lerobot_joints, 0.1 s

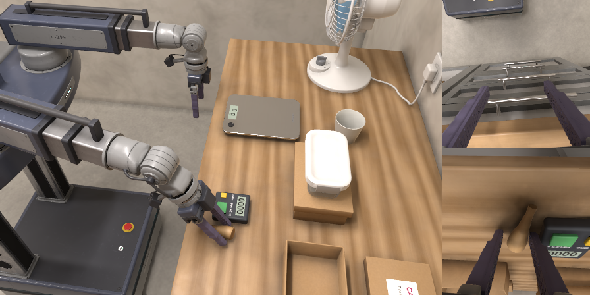R joints 13 42 55 5 -58 -9, 660 -291 918, 53 -4 -85, 9 100 0, 38. L joints 0 10 56 0 -90 0, 516 171 882, 0 0 -100, 0 100 0, 80. Torso joints 631. Camera 722 -734 1690, -10 67 -74, 99 14 0
{"right_j1.pos": 12.9, "right_j2.pos": 41.9, "right_j3.pos": 55.1, "right_j4.pos": 5.2, "right_j5.pos": -58.4, "right_j6.pos": -9.3, "right_grip.pos": 47, "left_j1.pos": 0.1, "left_j2.pos": 9.8, "left_j3.pos": 56.2, "left_j4.pos": 0.0, "left_j5.pos": -90.0, "left_j6.pos": -0.1, "left_grip.pos": 100, "t1.pos": 631.3}

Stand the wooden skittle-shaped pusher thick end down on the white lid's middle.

{"right_j1.pos": 12.9, "right_j2.pos": 42.1, "right_j3.pos": 55.3, "right_j4.pos": 5.2, "right_j5.pos": -58.4, "right_j6.pos": -9.3, "right_grip.pos": 44, "left_j1.pos": 0.0, "left_j2.pos": 9.5, "left_j3.pos": 55.9, "left_j4.pos": 0.0, "left_j5.pos": -90.0, "left_j6.pos": 0.0, "left_grip.pos": 100, "t1.pos": 632.1}
